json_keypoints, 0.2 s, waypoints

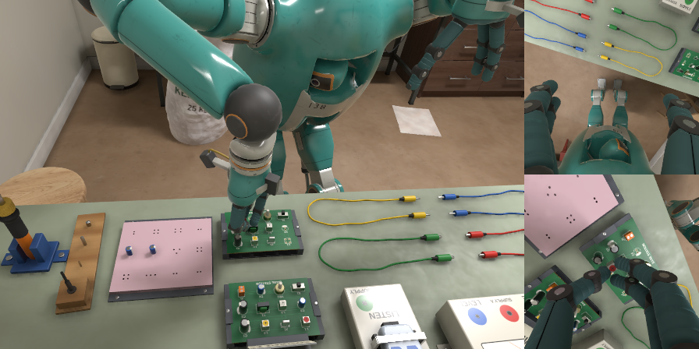R 448 -353 74, -9 4 -99, -70 71 9, 1, tips 0 -10 145, 12 11 147, -12 5 145. L 439 -2 297, 0 0 -100, 0 -100 0, 126, tips 0 75 145, 12 -74 147, -12 -74 147. Camera 815 -505 547, -67 32 -68, 37 93 7
{"right": {"points": [459.0, -357.6, 193.2, 454.8, -360.6, 72.9, 440.4, -345.9, 74.8], "thumb": [0.0, -9.6, 145.3], "index": [11.5, 11.3, 147.1], "middle": [-11.5, 5.1, 145.2]}, "left": {"points": [439.1, -2.5, 417.1, 439.1, -75.5, 297.1, 439.0, 70.6, 297.1], "thumb": [0.0, 75.1, 145.4], "index": [11.5, -74.0, 146.6], "middle": [-11.5, -74.0, 146.6]}}

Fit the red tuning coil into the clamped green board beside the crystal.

{"right": {"points": [481.4, -312.6, 188.1, 476.1, -314.6, 67.8, 462.4, -300.1, 69.9], "thumb": [0.0, -5.9, 144.4], "index": [11.5, 5.5, 144.9], "middle": [-11.5, 4.6, 145.2]}, "left": {"points": [439.2, -2.4, 417.0, 439.2, -75.5, 297.1, 439.1, 70.6, 297.0]}}
